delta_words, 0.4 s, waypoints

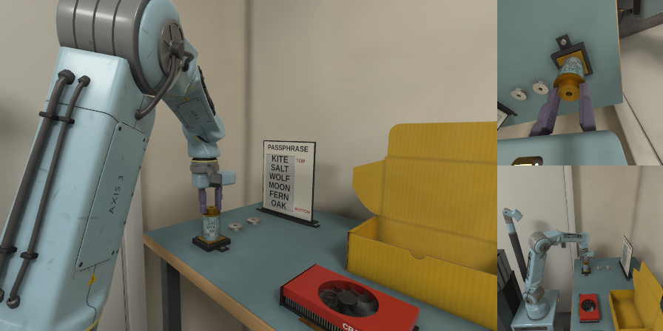R -105 179 593, 0 100 1, -81 0 -59, 30. Base. Camera 1125, 0 12 99, 100 -1 0

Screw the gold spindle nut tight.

R left 3 up 1 away 10 cw 46 close 30 B500500500
